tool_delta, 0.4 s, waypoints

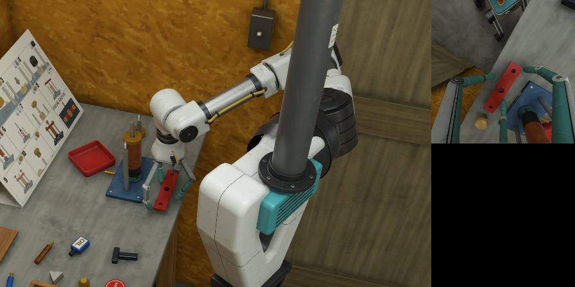R -36 1234 1188, 0 100 0, -98 0 21, 85, tips 0 -27 200, 52 31 200, -51 31 200. Base. Camera 2078, 5 66 75, 100 -8 0

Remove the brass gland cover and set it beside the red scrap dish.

R500500488500500500493t500489500i490493500m510493500 B500500500
